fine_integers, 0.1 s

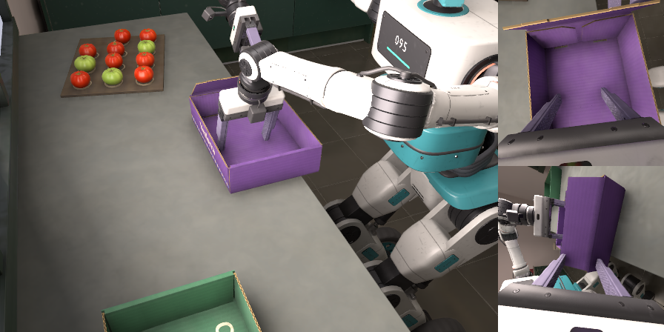R 403 -187 90, -9 85 -52, 5 -51 -86, 76. L 483 -37 18, 4 -35 -94, -99 -11 0, 99. Base. Camera 689 837 673, -19 -75 -63, -97 24 0
40325,-18693,9021,-21108,-1098,622,7611,48290,-3669,1811,21458,-19187,3887,9891,0,0,0

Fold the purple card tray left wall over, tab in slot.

40411,-18230,8433,-22236,-1188,516,7892,48176,-3656,723,21511,-19206,3805,9895,-6,1,-2
